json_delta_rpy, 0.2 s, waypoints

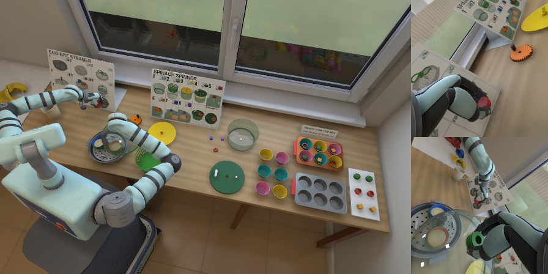R 422 67 224, 0 -1 -100, 60 80 -1, 25, tips 13 19 104, 18 57 106, 3 57 105. L 562 340 97, 0 0 -100, -96 26 0, 18, tips 13 -23 105, 18 -54 105, 3 -54 105. Base. Camera -41 -602 1354, 47 20 -86, 44 -90 3

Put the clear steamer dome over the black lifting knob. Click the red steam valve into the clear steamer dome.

{"right": {"position": {"x": -19.8, "y": 46.7, "z": -14.4}, "rotation": {"roll": 0.7, "pitch": 0.1, "yaw": 3.0}, "grip": 0.13, "thumb": {"thumb_x": 1.2, "thumb_y": 15.6, "thumb_z": -3.9}, "index": {"index_x": -0.8, "index_y": -10.7, "index_z": -3.1}, "middle": {"middle_x": 0.5, "middle_y": -5.6, "middle_z": -2.0}}, "left": {"position": {"x": -0.1, "y": -0.2, "z": -0.1}, "grip": 0.04, "thumb": {"thumb_x": 2.5, "thumb_y": -17.1, "thumb_z": -5.6}, "index": {"index_x": -0.8, "index_y": 11.0, "index_z": -3.5}, "middle": {"middle_x": 1.0, "middle_y": 6.0, "middle_z": -3.0}}, "base": {"forward": 0.0, "left": 0.1, "turn_left": 0.0}}
